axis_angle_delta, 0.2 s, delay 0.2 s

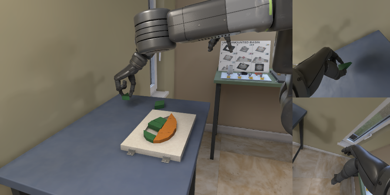R 314 -430 1068, 0 0 -100, 98 -17 0, 96, tips 15 -12 123, 21 106 124, 4 106 125, -13 107 122, -28 104 102. L 595 76 926, -1 1 -100, -92 -40 0, 10, tips 15 -27 124, 16 -59 125, 7 -44 67, -10 -40 59, -21 -40 53. Camera 84 748 1201, 49 -81 -33, -86 -51 -3

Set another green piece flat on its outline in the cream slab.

right position: 0.0 0.0 0.0; rotation: -0.33 -0.94 -0.06 0.1
left position: -10.3 2.3 0.5; rotation: -0.02 0.29 -0.96 13.9; gripper: 0.0; thumb: 0.1 -1.1 -0.3; index: 0.1 1.0 -0.3; middle: 0.0 0.0 -0.4; ring: 0.0 -0.1 -0.2; little: 0.0 -0.1 -0.2
